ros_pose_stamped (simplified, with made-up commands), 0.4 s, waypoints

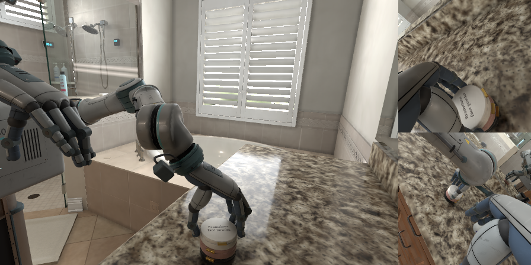R 436 -130 208, 0 0 -100, 94 34 0, 93, tips 15 -10 122, 21 103 119, 4 105 123, -13 105 119, -28 101 98. L 676 -6 52, 0 -1 -100, -92 -40 0, 68, tips 15 -7 123, 22 -91 122, 4 -90 123, -12 -81 120, -28 -82 106. Camera 749 -350 321, -31 92 -23, 94 33 3
right_pose: {position: {x: 0.4356, y: -0.1302, z: 0.2083}, orientation: {x: -0.575, y: -0.818, z: 0.000, w: 0.000}}
right_gripper: {position: 0.0931}
right_thumb: {thumb_x: 0.0148, thumb_y: -0.0097, thumb_z: 0.1220}
right_index: {index_x: 0.0213, index_y: 0.1034, index_z: 0.1191}
right_middle: {middle_x: 0.0039, middle_y: 0.1051, middle_z: 0.1229}
right_ring: {ring_x: -0.0126, ring_y: 0.1054, ring_z: 0.1195}
right_little: {little_x: -0.0284, little_y: 0.1015, little_z: 0.0984}
left_pose: {position: {x: 0.6756, y: -0.0057, z: 0.0524}, orientation: {x: 0.838, y: -0.546, z: 0.002, w: 0.003}}
left_gripper: {position: 0.0683}
left_thumb: {thumb_x: 0.0149, thumb_y: -0.0069, thumb_z: 0.1225}
left_index: {index_x: 0.0216, index_y: -0.0908, index_z: 0.1223}
left_middle: {middle_x: 0.0042, middle_y: -0.0897, middle_z: 0.1227}
left_ring: {ring_x: -0.0124, ring_y: -0.0813, ring_z: 0.1195}
left_little: {little_x: -0.0277, little_y: -0.0823, little_z: 0.1063}

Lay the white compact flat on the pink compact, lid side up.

right_pose: {position: {x: 0.4356, y: -0.1304, z: 0.2083}, orientation: {x: -0.575, y: -0.818, z: 0.000, w: 0.000}}
left_pose: {position: {x: 0.6756, y: -0.0057, z: 0.0774}, orientation: {x: 0.838, y: -0.546, z: 0.002, w: 0.003}}
left_gripper: {position: 0.0918}
left_thumb: {thumb_x: 0.0149, thumb_y: 0.0058, thumb_z: 0.1215}
left_index: {index_x: 0.0215, index_y: -0.1004, index_z: 0.1199}
left_middle: {middle_x: 0.0042, middle_y: -0.1025, middle_z: 0.1228}
left_ring: {ring_x: -0.0124, ring_y: -0.1006, ring_z: 0.1198}
left_little: {little_x: -0.0278, little_y: -0.0970, little_z: 0.1013}
